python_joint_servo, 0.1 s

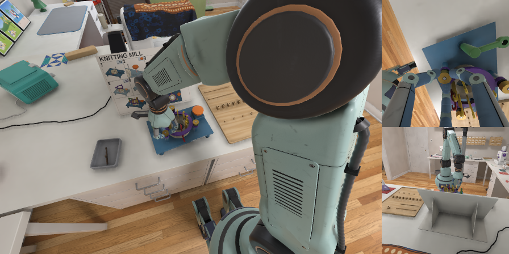R joints -26 14 108 -6 48 73, 390 196 120, -1 1 -100, 73 -69 -1, 21, tips 0 -20 147, 15 8 146, -15 11 146. Torso joints 154. Camera 50 189 642, 53 -16 -83, -30 -96 0
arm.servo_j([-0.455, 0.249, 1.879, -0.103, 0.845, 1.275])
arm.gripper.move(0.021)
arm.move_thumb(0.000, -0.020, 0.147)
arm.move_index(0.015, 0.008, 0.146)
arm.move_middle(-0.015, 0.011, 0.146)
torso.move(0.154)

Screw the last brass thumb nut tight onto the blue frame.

arm.servo_j([-0.457, 0.251, 1.876, -0.108, 0.849, 1.620])
arm.gripper.move(0.006)
arm.move_thumb(0.000, -0.008, 0.141)
arm.move_index(0.001, 0.001, 0.138)
arm.move_middle(-0.001, 0.000, 0.138)
